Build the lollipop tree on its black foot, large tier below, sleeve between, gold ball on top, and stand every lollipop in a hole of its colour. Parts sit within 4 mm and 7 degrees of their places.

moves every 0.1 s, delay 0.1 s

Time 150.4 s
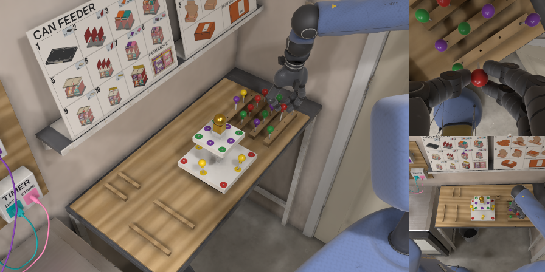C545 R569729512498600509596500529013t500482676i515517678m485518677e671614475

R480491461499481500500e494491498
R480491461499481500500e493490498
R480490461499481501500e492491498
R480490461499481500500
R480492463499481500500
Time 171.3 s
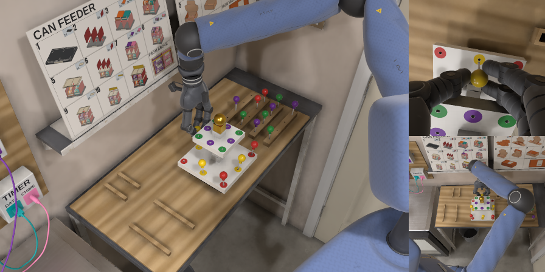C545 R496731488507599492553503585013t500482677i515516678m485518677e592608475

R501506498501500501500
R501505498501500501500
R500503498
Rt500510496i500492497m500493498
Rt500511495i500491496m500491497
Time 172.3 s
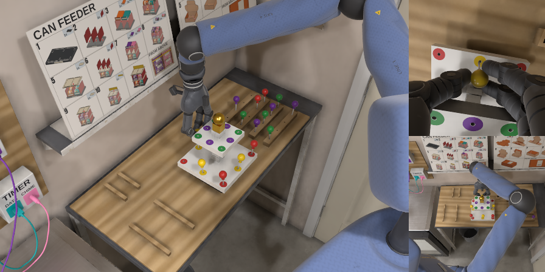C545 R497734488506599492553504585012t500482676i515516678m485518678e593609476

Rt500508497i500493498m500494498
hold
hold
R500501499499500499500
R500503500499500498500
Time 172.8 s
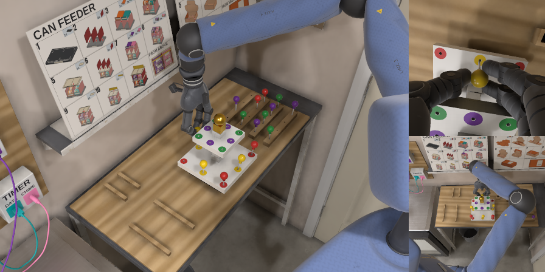C545 R496732488506600492553504585013t500482676i515516678m485518678e594608476

R500505500
R500506499500500500500
R500504498
hold
hold
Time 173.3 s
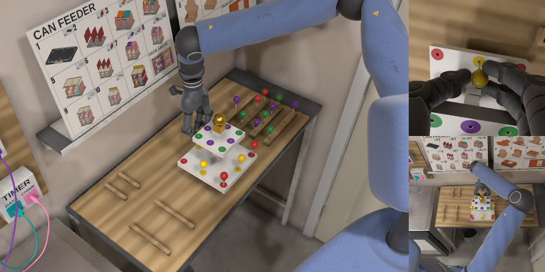C545 R497735489507599491553504585013t500482676i515516678m485518678e592610476

hold
hold
R500504499t500504499i500496499m500497499
R500509498t500501500i500499500m500499500
R500507498t500499500i500502500m500501500
Rt500497500i500503500m500503500
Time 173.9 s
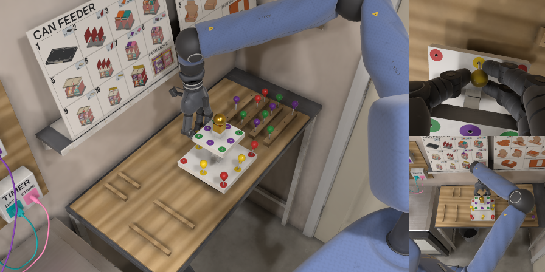C545 R497737488507599491553504585014t500481677i515516678m485519678e592611477

Rt500496500i500504500m500504500
R499499498t500494500i500508500m500506500
Ri500506500m500504500
R499497499
R499488500
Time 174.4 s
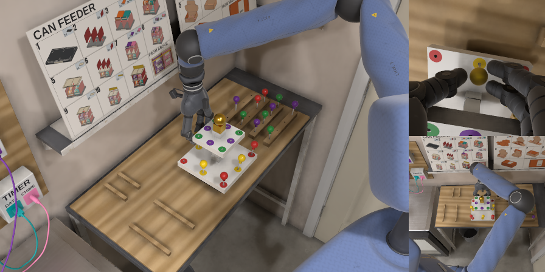C545 R497738488507599491553504585027t500475677i515524678m485524678e592612477

R498479501500499501500
R499480502500498503500
R502485504500496506500
R504490507499493511500e535501509
R506493510498492514500
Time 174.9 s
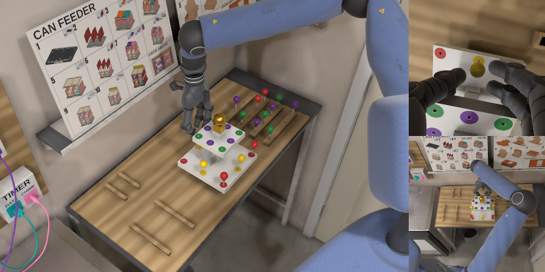C545 R497730490503600491550507587029t500474677i515525678m485525678e597608476

R509494512499495512500
R511494514501500507500
R517492519504507501500
R524491526506513497500
R530491530507516495500
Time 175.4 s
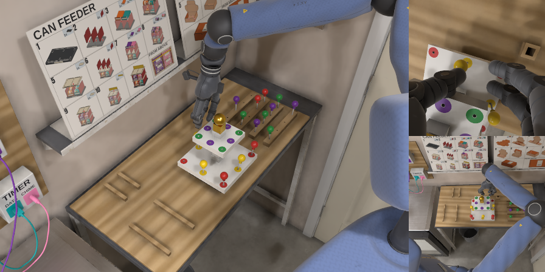C545 R502727498488599492545513588029t500474677i515525678m485525678e615609480

R532492532507517493500
R532495532507517492500
R529498529506517492500
R526500525504516494500e498499499
R522502522502516496500e500502501
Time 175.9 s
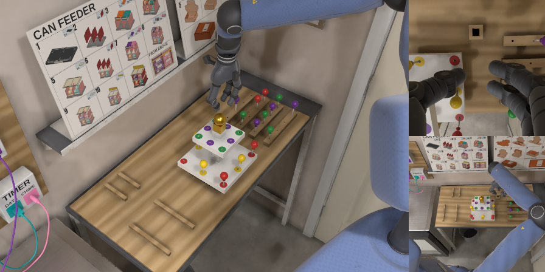C545 R520725515499600505570497571029t500474677i515525678m485525678e620605478

R522504521500517497500
R522506522499518498500
R523509523499519499500
R523511522499519499500
R522511521499519499500
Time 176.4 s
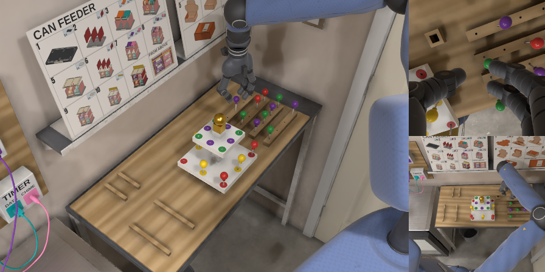C545 R532728527505600504589494545029t500474677i515525678m485525678e623609480

R522511521499519499500
R522512522499519500500
R522512522499519500500
R521513522499519500500
R519513523499519500500
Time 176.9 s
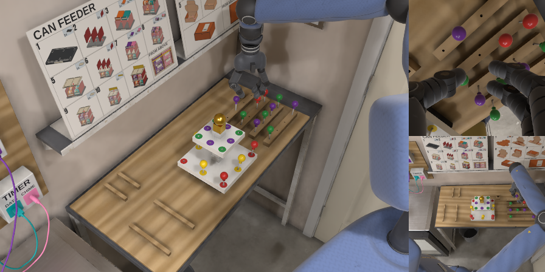C545 R545735540506600499599494511029t500474677i515525678m485525678e629618484

R516514522499519500500
R513514520499518500500
R509515514499513501500
R506516507500507501500
R503517501501503500500e497512504
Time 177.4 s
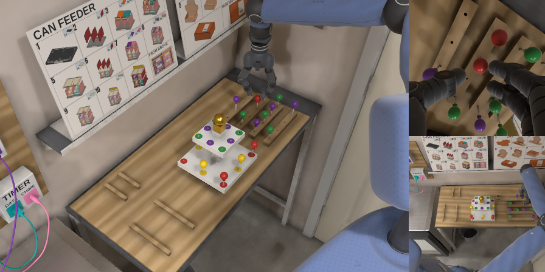C545 R553743551504600494598495479029t500474677i515525678m485525678e631627488

R500515498
R499508498
R499502498500500500500
hold
hold
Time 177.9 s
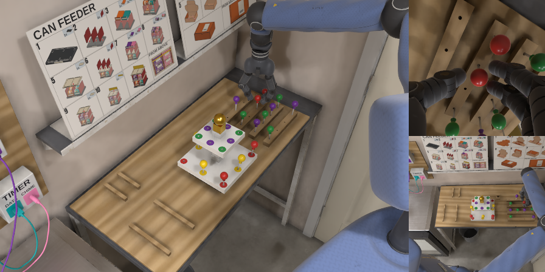C545 R554750551504600495597495476029t500474677i515525678m485525678e631631489

R500498499
hold
hold
R500497498
hold
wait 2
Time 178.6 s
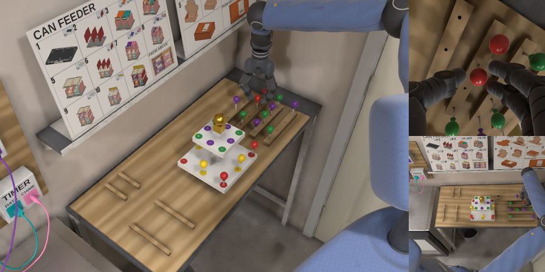C545 R554750551504600494597495476029t500474677i515525678m485525678e631630489

Rt500505500i500494500m500492500
R500498499m500490500
Rt500505500i500494500m500495500
Rt500505500i500494500m500495500
Rt500501500i500498500m500499500
Rt500505498i500496498m500495498
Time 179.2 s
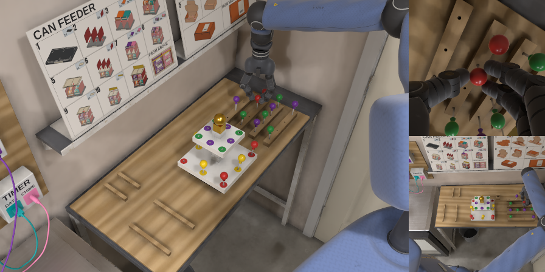C545 R554750551504600494597495476016t500479677i515518679m485517678e631630489

Rt500510496i500493497m500492497
Rt500514494i500490496m500490496
R499493499
R499482499i500489496m500490496
R499471498
